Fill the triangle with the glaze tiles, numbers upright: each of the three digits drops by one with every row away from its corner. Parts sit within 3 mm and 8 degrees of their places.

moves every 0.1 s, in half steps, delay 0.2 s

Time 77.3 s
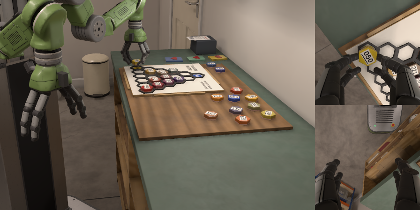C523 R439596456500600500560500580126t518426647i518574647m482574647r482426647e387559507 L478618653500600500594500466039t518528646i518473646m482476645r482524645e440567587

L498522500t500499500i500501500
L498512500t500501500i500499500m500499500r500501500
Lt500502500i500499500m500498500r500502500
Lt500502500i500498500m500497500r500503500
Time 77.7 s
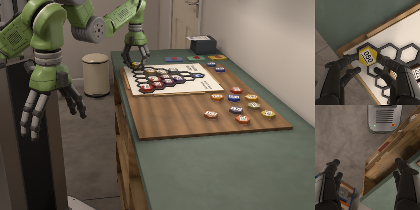C523 R439596456500600500560500580126t518426647i518574647m482574647r482426647e387559507 L479621653500600500594500466039t518528646i518473646m482476645r482524645e440568587

L498500500t500503500i500497500m500497500r500503500
Lt500501500i500498500m500496500r500504500
L500498500t500502500i500498500m500495501r500505501
L500488500t500503500i500497500m500494501r500506501
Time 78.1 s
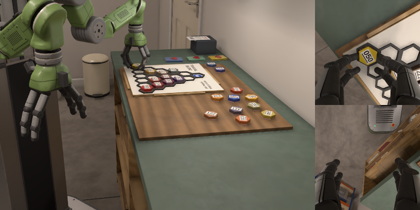C523 R439596456500600500560500580126t518426647i518574647m482574647r482426647e387559507 L478622653500600500594500466044t518530646i518471646m482474645r482526645e440568587

L500476500i500497500m500495501r500505501
L508470501i500497500
L524468500500496500500r500502500
L555480498500492500500m500499500
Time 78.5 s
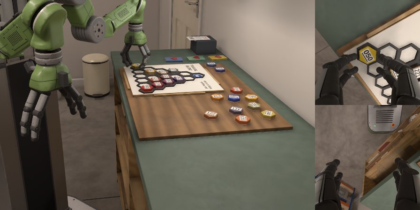C523 R439596456500600500560500580126t518426647i518574647m482574647r482426647e387559507 L479620653500600500594500466049t518533646i518468646m482468646r482532646e440567587

L587492498500488500500
L611500498500484500500
L624500498500482498500
L630498499500482498500
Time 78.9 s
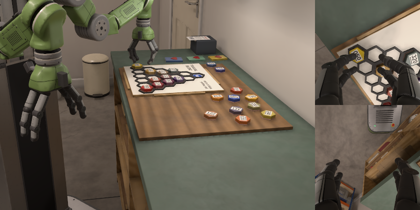C523 R438596456500600500560500580126t518426647i518574647m482574647r482426647e387559507 L490615653500600500596501470051t518534646i518466646m482467646r482533646e444567593

L630498499500482498500
L630498497500480498500
L630498497500480498500
L628498497499482496500
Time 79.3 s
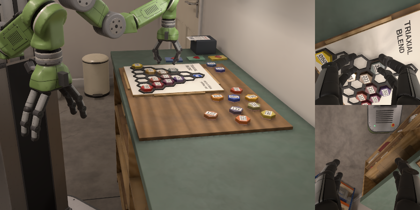C523 R439596457500600500560500580126t518426647i518574647m482574647r482426647e387559507 L517616652499600500599501483052t518534646i518466646m482467646r482534646e459566604

L628498499501482496500
L628500499501480496500
L628502499502480498500
L616506499502482498500
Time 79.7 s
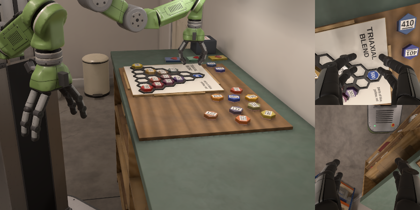C523 R439596457500600500560500580126t518426647i518574647m482574647r482426647e387559507 L544616652499600500600501497052t518534646i518466646m482467646r482534646e479561613

L600510500501486496500
L567514500499490496500
L533514500499494496500
L508510501
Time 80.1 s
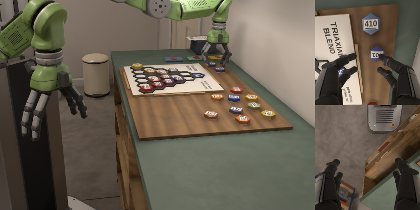C523 R439596457500600500560500580126t518426647i518574647m482574647r482426647e387559507 L569618651498600500600502510052t518534646i518466646m482467646r482534646e500548618

L500506500
hold
hold
hold
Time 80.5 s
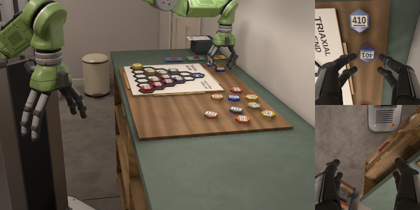C523 R439596457500600500560500580126t518426647i518574647m482574647r482426647e387559507 L574620651499600499599501512052t518534646i518466646m482467646r482534646e505544620

L496512499t500499500i500501500m500501500r500499500
L496522499t500496500i500505500m500505500r500495500
L496520499t500498500i500502500m500502500r500498500
L496512501t500495500i500505500m500505500r500496500
